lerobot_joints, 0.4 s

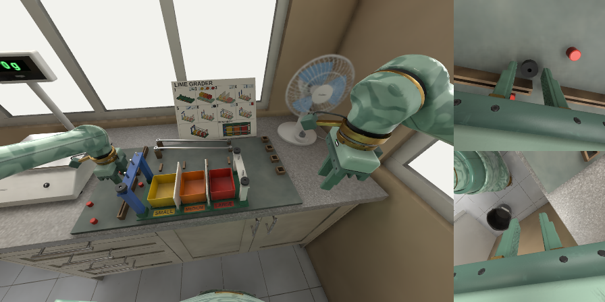R joints 87 55 -67 129 -132 134 128, 353 -223 234, 1 0 -100, 97 -24 1, 31. L joints 80 66 -94 91 110 -88 -28, 457 420 40, 0 0 -100, 98 18 0, 38. Torso joints 401. Base. Camera 127 4 532, 72 3 -69, 4 -100 0
{"right_j1.pos": 87.3, "right_j2.pos": 54.7, "right_j3.pos": -66.9, "right_j4.pos": 128.8, "right_j5.pos": -132.4, "right_j6.pos": 134.4, "right_j7.pos": 128.0, "right_grip.pos": 28, "left_j1.pos": 80.5, "left_j2.pos": 65.8, "left_j3.pos": -93.8, "left_j4.pos": 90.6, "left_j5.pos": 109.6, "left_j6.pos": -87.7, "left_j7.pos": -28.3, "left_grip.pos": 35, "t1.pos": 401.1, "forward.pos": 0.0, "left.pos": 0.0, "turn_left.pos": 0.0}

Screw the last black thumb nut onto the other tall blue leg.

{"right_j1.pos": 87.3, "right_j2.pos": 54.7, "right_j3.pos": -66.9, "right_j4.pos": 128.8, "right_j5.pos": -132.4, "right_j6.pos": 134.4, "right_j7.pos": 128.0, "right_grip.pos": 28, "left_j1.pos": 79.1, "left_j2.pos": 65.3, "left_j3.pos": -93.9, "left_j4.pos": 89.9, "left_j5.pos": 108.3, "left_j6.pos": -85.8, "left_j7.pos": -29.1, "left_grip.pos": 35, "t1.pos": 401.1, "forward.pos": 0.0, "left.pos": 0.0, "turn_left.pos": 0.0}
